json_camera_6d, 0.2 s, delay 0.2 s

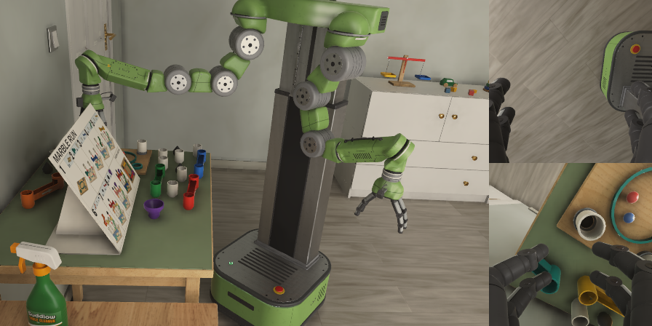R -560 -116 1592, -9 91 41, 64 37 -68, 47, tips 18 -31 146, 18 32 146, -18 30 146, -18 -31 146. L 451 184 1422, -9 91 41, -79 -31 52, 126, tips 18 74 147, 18 -74 147, -18 -74 147, -18 74 147. Base. Camera 688, 9 -91 -41
{"right": {"position": [-0.560, -0.116, 1.592], "rotation": [0.764, -0.202, 0.613, 0.639, 0.366, -0.676], "gripper": 0.047, "thumb": [0.018, -0.031, 0.146], "index": [0.018, 0.032, 0.146], "middle": [-0.018, 0.030, 0.146], "ring": [-0.018, -0.031, 0.146]}, "left": {"position": [0.451, 0.184, 1.422], "rotation": [-0.603, 0.277, -0.748, -0.793, -0.313, 0.523], "gripper": 0.126, "thumb": [0.018, 0.074, 0.147], "index": [0.018, -0.074, 0.147], "middle": [-0.018, -0.074, 0.147], "ring": [-0.018, 0.074, 0.147]}, "base": [0.000, 0.000, 0.000]}

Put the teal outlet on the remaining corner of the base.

{"right": {"position": [-0.604, -0.116, 1.596], "rotation": [0.293, -0.366, 0.883, 0.952, 0.198, -0.234], "gripper": 0.046, "thumb": [0.018, -0.031, 0.146], "index": [0.018, 0.032, 0.146], "middle": [-0.018, 0.030, 0.146], "ring": [-0.018, -0.030, 0.146]}, "left": {"position": [0.451, 0.184, 1.422], "rotation": [-0.603, 0.277, -0.748, -0.793, -0.313, 0.523], "gripper": 0.126, "thumb": [0.018, 0.074, 0.147], "index": [0.018, -0.074, 0.147], "middle": [-0.018, -0.074, 0.147], "ring": [-0.018, 0.074, 0.147]}, "base": [0.000, 0.000, 0.000]}
